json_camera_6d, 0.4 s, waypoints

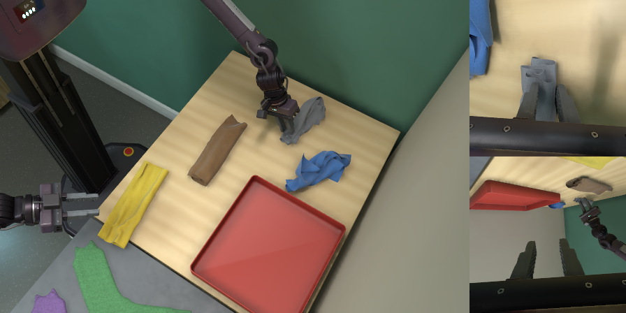R -351 120 1037, 92 -2 39, -22 -86 47, 32. L 170 -89 1352, 32 66 68, -74 -27 62, 24. Base. Camera 1957, 2 -48 -88
{"right": {"position": [-0.351, 0.120, 1.037], "rotation": [-0.324, 0.515, 0.793, -0.220, -0.857, 0.466], "gripper": 0.032}, "left": {"position": [0.170, -0.089, 1.352], "rotation": [-0.589, 0.701, -0.401, -0.740, -0.269, 0.616], "gripper": 0.024}, "base": [0.000, 0.000, 0.000]}

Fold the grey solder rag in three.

{"right": {"position": [-0.350, 0.121, 1.037], "rotation": [-0.326, 0.515, 0.793, -0.219, -0.857, 0.467], "gripper": 0.032}, "left": {"position": [0.168, -0.090, 1.353], "rotation": [-0.589, 0.701, -0.401, -0.739, -0.267, 0.618], "gripper": 0.021}, "base": [0.000, 0.000, 0.000]}
